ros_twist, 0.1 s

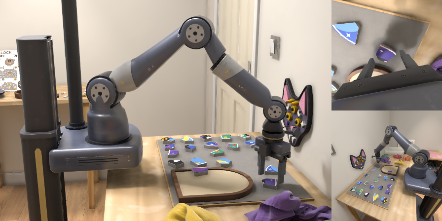R 579 -194 51, 0 0 -100, 45 -89 0, 72. Base. Camera 89 -1400 611, 12 96 -26, 99 -13 -1

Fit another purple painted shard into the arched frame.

twist: {linear: {x: 0.000, y: 0.010, z: -0.031}, angular: {x: 0.00, y: 0.00, z: 0.00}}
gripper: {position: 0.072}
cmd_vel: {linear: {x: 0.000, y: 0.000}, angular: {z: 0.00}}
